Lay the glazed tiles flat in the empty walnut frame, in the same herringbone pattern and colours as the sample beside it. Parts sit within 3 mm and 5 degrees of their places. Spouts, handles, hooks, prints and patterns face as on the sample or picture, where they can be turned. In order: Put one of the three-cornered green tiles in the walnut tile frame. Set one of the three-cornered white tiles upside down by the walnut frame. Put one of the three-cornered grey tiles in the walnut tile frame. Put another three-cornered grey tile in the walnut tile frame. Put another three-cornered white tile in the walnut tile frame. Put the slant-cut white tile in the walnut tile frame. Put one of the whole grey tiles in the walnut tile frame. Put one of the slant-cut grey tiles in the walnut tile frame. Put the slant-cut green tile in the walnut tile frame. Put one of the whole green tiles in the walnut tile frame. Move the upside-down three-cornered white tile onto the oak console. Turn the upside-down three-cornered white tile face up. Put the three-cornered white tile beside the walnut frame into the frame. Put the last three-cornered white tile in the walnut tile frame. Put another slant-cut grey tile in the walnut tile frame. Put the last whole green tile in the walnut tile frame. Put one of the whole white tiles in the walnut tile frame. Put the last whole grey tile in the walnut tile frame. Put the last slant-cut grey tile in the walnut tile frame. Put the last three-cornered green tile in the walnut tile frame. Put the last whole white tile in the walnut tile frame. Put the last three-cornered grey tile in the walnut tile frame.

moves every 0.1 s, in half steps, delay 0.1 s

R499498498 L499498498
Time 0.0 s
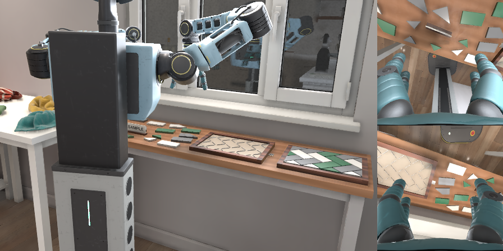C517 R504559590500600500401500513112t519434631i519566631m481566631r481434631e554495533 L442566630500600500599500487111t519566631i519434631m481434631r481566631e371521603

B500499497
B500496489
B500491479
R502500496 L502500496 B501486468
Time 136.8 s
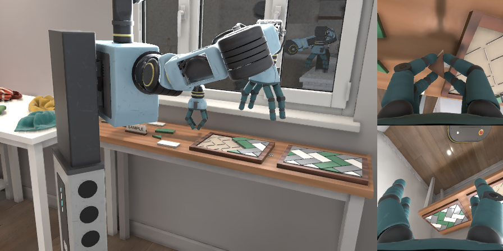C517 R556559492500600500447500585112t519434631i519566631m481566631r481434631e529513420 L511612627500600499600500490007t519511630i519487631m481489630r481514630e433556635

L454534567501430494500
L470526545501448497500
L484516523501470497500
hold
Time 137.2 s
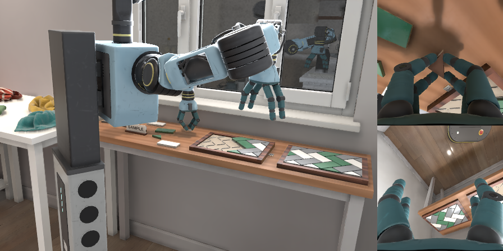C517 R556559492500600500447500585112t519434631i519566631m481566631r481434631e529512421 L503617638503600500595497530007t519511630i519487631m481489630r481514630e425556635

L497502502
hold
hold
hold
L499498498
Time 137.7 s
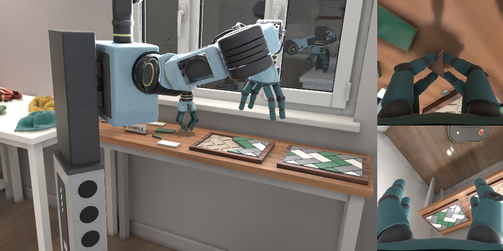C517 R556559492500600500447500585112t519434631i519566631m481566631r481434631e529512421 L503618639503600500594497533007t519511630i519487631m481489630r481514630e425556635

L501498497
hold
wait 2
L498506497
L498514497
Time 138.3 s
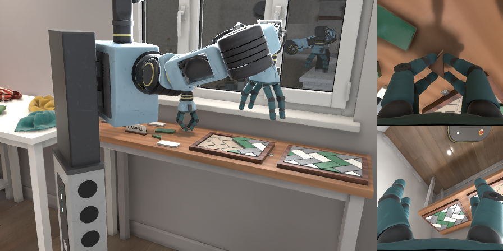C517 R556559492500600500447500585112t519434631i519566631m481566631r481434631e529512421 L503618639503600500594497533007t519511630i519487631m481489630r481514630e425556635

L498522497
L499522498
L497518499
L497512499
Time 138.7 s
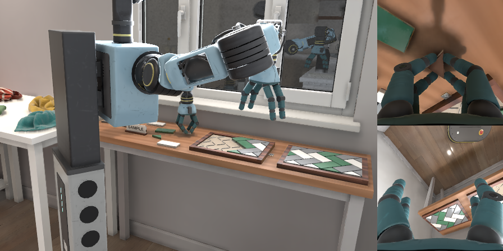C517 R556559492500600500447500585112t519434631i519566631m481566631r481434631e529512421 L503622638503600500594497533007t519511630i519487631m481489630r481514630e425558635

L497508499
hold
hold
hold
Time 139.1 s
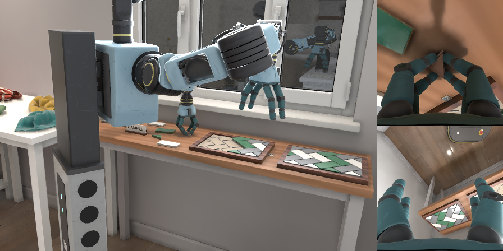C517 R556559492500600500447500585112t519434631i519566631m481566631r481434631e529512421 L503623638503600500594497533007t519511630i519487631m481489630r481514630e425558635

Lt500494498i500510496m500507498r500492498
Lt500498499i500504498m500502499r500497499
Lt500501500i500499500m500499500r500501500
Lt500503500i500497500m500497500r500503500
Lt500505500i500495500m500495500r500505500
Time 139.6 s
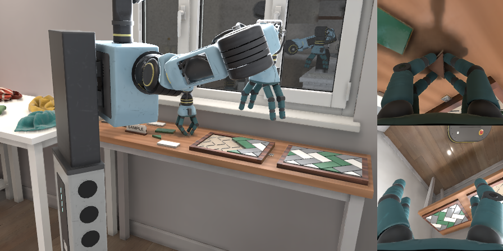C517 R556559492500600500447500585112t519434631i519566631m481566631r481434631e529512421 L503623638503600500594497533011t519513631i519485631m481487630r481516631e425558635

Lt500507500i500495500m500494500r500506500
Lt500505500i500496500r500502500
hold
hold
hold
